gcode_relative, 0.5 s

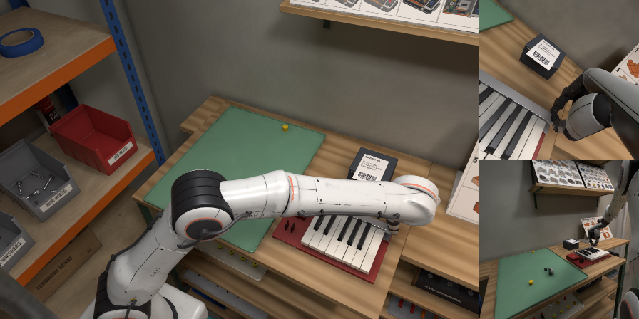R 565 -487 949, -2 -1 -100, 100 -7 -2, 0, tips 12 52 176, 31 79 179, 9 63 99, -14 58 88, -31 58 79. Base. Camera -86 -450 1801, 58 38 -71, 47 -88 -9

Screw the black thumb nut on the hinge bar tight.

M100 (thumb) 2.7 -6.5 0.9
M100 (index) -4.8 7.5 1.9
